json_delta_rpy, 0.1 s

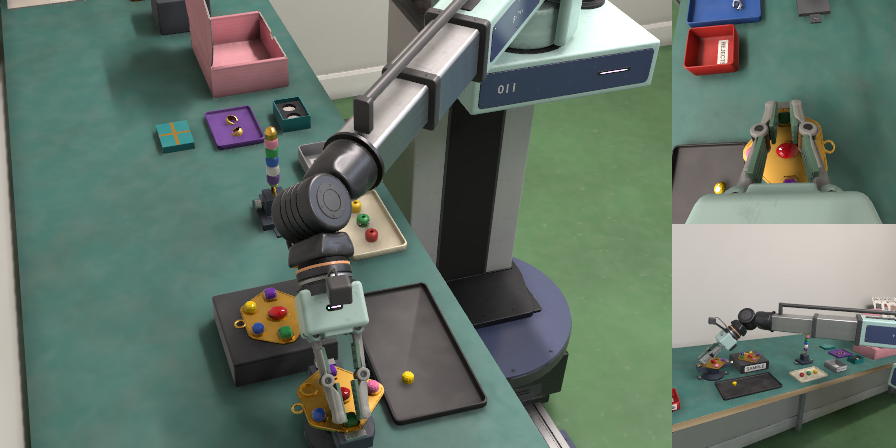R 730 -531 80, 76 -4 -65, -5 -100 0, 14. Camera 1377 -742 858, -76 23 -61, 29 96 0

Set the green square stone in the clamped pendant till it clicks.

{"arm": {"rotation": {"roll": -0.1, "pitch": -0.4, "yaw": 0.0}, "grip": 0.30}}
